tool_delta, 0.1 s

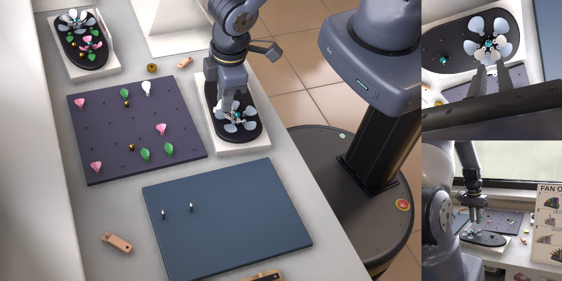R 78 723 700, 3 100 0, 25 -1 -97, 19. Base. Camera 815, 5 77 63, 100 -7 0

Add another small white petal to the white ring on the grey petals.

R542509501499501528481 B500500500
